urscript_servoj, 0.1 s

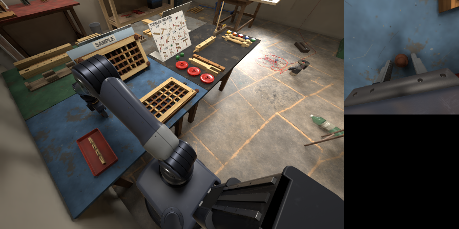R joints -8 56 64 0 60 -84, 619 75 14, 0 0 -100, -100 -3 0, 50. Torso joints 410. Base. Head -46 56. Camera -9 102 664, 39 -41 -83, -72 -69 0
servoj([-0.1320, 0.9823, 1.1116, 0.0044, 1.0452, -1.4672])
rq_move(140)
set_torso([0.410])
set_base([0.000, 0.000, 0.0000])
set_head([-0.8094, 0.9706])

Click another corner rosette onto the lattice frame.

servoj([-0.1318, 0.9833, 1.1095, 0.0037, 1.0477, -1.4670])
rq_move(209)
set_base([0.000, 0.000, 0.0002])
